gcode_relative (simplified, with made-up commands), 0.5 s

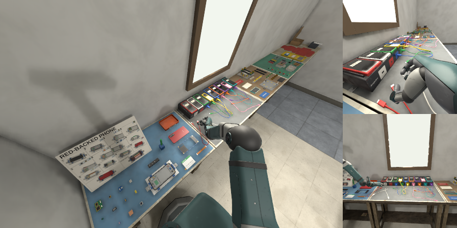R 535 535 55, 0 74 -67, 100 2 2, 20, tips 17 23 107, 17 71 108, 7 44 74. Base. Head 52 50. Camera -12 235 825, 40 51 -77, 79 -62 0

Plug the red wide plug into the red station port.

G91 G1 X0.9 Y19.8 Z-45.5 A-0.2 B0.3 C1.2 S20.1
